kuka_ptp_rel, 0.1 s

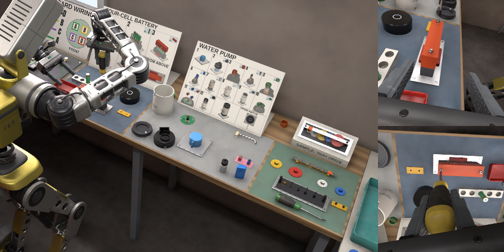R joints 103 22 -84 90 -78 101 -131, 444 -58 255, 0 0 -100, -35 94 0, 29. L joints 21 48 -25 109 -75 67 -59, 407 121 112, 7 -89 -46, -100 -8 0, 79. Torso joints 383. Base. Camera -790 -1109 1381, 67 33 -67, 53 -84 11

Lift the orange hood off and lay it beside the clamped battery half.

R: PTP_REL {A1 0.55, A2 3.92, A3 0.69, A4 3.45, A5 0.68, A6 -0.75, A7 -0.11}
R: GRIP(0.3)
L: PTP_REL {A1 4.20, A2 -0.87, A3 -2.99, A4 1.06, A5 -3.80, A6 1.07, A7 5.41}
L: GRIP(77.0)
